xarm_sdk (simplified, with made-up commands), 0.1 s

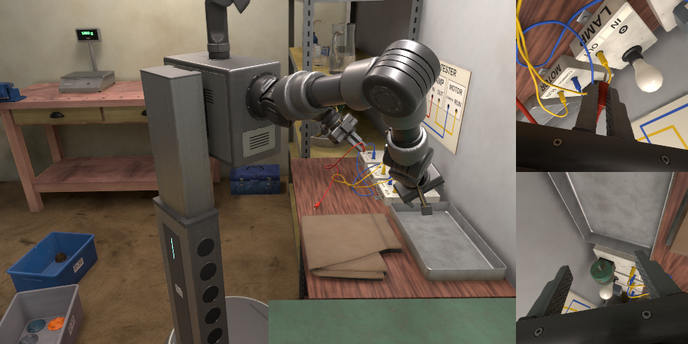R 341 -527 155, 73 12 -67, -61 55 -57, 77. L 543 -162 144, 41 -63 -66, 83 -5 56, 11. Base. Camera -604 -981 672, 57 71 -41, 77 -63 -3
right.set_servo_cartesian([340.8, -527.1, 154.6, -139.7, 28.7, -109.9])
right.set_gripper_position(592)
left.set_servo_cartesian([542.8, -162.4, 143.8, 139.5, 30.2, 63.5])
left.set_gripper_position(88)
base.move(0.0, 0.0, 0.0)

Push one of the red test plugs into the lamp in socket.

right.set_servo_cartesian([340.8, -527.2, 154.7, -139.7, 28.7, -109.9])
left.set_servo_cartesian([574.3, -166.8, 136.4, 146.7, 40.7, 86.3])
left.set_gripper_position(3)
